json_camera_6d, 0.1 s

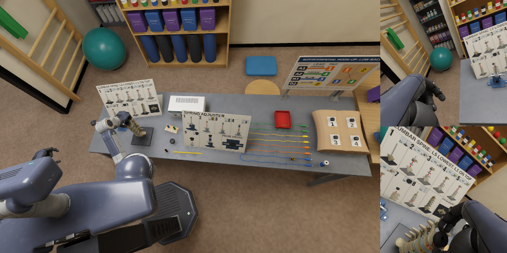R -401 -25 1198, 14 39 91, 14 -92 37, 34, tips 15 22 124, 24 71 125, 6 72 125, -10 40 65, -22 39 58. L -763 170 1097, 32 14 94, 32 91 -25, 30, tips 15 -16 124, 15 -78 125, 7 -43 74, -10 -40 66, -21 -39 59. Base. Camera 1305, -14 -39 -91
{"right": {"position": [-0.401, -0.025, 1.198], "rotation": [-0.980, -0.074, 0.184, 0.140, -0.917, 0.374], "gripper": 0.034, "thumb": [0.015, 0.022, 0.124], "index": [0.024, 0.071, 0.125], "middle": [0.006, 0.072, 0.125], "ring": [-0.010, 0.040, 0.065], "little": [-0.022, 0.039, 0.058]}, "left": {"position": [-0.763, 0.170, 1.097], "rotation": [0.889, -0.384, -0.248, 0.324, 0.912, -0.252], "gripper": 0.030, "thumb": [0.015, -0.016, 0.124], "index": [0.015, -0.078, 0.125], "middle": [0.007, -0.043, 0.074], "ring": [-0.010, -0.040, 0.066], "little": [-0.021, -0.039, 0.059]}, "base": [0.000, 0.000, 0.000]}

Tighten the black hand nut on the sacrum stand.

{"right": {"position": [-0.400, -0.026, 1.198], "rotation": [-0.947, 0.320, 0.010, -0.288, -0.863, 0.415], "gripper": 0.034, "thumb": [0.015, 0.022, 0.124], "index": [0.023, 0.071, 0.125], "middle": [0.006, 0.072, 0.125], "ring": [-0.010, 0.040, 0.065], "little": [-0.021, 0.039, 0.058]}, "left": {"position": [-0.764, 0.170, 1.098], "rotation": [0.890, -0.384, -0.247, 0.324, 0.912, -0.251], "gripper": 0.030, "thumb": [0.016, -0.015, 0.124], "index": [0.015, -0.078, 0.125], "middle": [0.007, -0.043, 0.074], "ring": [-0.010, -0.040, 0.066], "little": [-0.021, -0.039, 0.059]}, "base": [0.000, 0.000, 0.000]}
